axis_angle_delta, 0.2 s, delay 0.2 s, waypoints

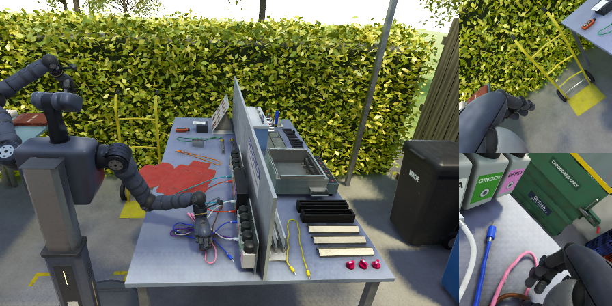R -66 -623 49, 2 0 -100, -97 -22 -2, 14, tips 15 32 124, 24 61 125, 6 61 125, -10 40 66, -22 39 60. L 530 143 589, 0 0 -100, -100 0 0, 96, tips 15 12 123, 21 -106 124, 4 -106 125, -13 -107 122, -28 -104 102. Base. Camera -1145 -632 1081, 89 -7 -45, -6 -100 4

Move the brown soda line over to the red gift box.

right position: 0.3 -1.2 -0.8; rotation: 0.19 -0.07 0.98 15.9; gripper: 1.4; index: 0.0 0.0 0.0; middle: 0.0 0.0 0.0; ring: 0.0 0.0 0.0; little: 0.1 0.0 -0.1
left position: 0.0 0.1 0.0
base: 0.0 0.0 0.0
